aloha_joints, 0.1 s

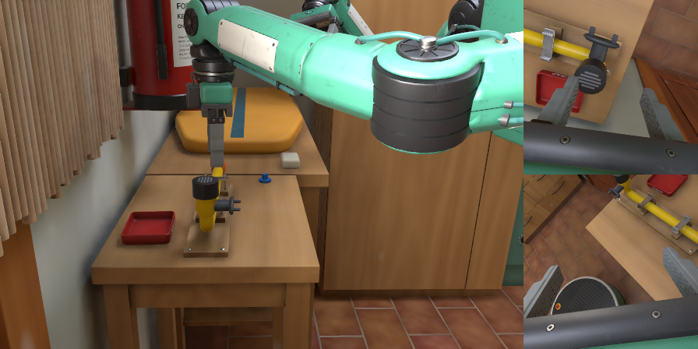R joints -9 59 45 125 -69 91 -11, 407 -412 323, 41 66 -63, 70 -67 -25, 110. L joints 81 -2 -75 65 -105 98 -118, 645 -115 192, 1 -3 -100, 5 100 -3, 68. Torso joints 635. Base. Camera 732 661 428, -20 -92 -33, -98 21 1
[1.422, -0.035, -1.303, 1.140, -1.825, 1.719, -2.062, 0.62, -0.159, 1.036, 0.789, 2.183, -1.200, 1.591, -0.186, 1.00, 0.635, 0.000, 0.000, 0.000]

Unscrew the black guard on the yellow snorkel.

[1.432, -0.078, -1.323, 1.069, -1.816, 1.724, -2.187, 0.62, -0.158, 1.037, 0.788, 2.185, -1.200, 1.590, -0.183, 1.00, 0.635, 0.000, 0.000, 0.000]
